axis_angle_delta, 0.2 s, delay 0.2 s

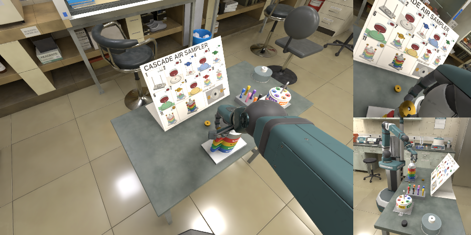R 204 472 975, 0 0 -100, 32 95 0, 8, tips 7 31 124, 21 63 125, 7 44 70. Base. Head 70 52. Camera -34 244 1422, 21 58 -79, 94 -34 0

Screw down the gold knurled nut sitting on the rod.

position: 0.0 0.0 0.0; rotation: -0.14 0.94 0.31 0.1; gripper: 0.9; thumb: 0.7 -0.3 0.0; index: -0.6 0.3 0.0; middle: 0.0 0.0 -0.1
base: 0.0 0.0 0.0
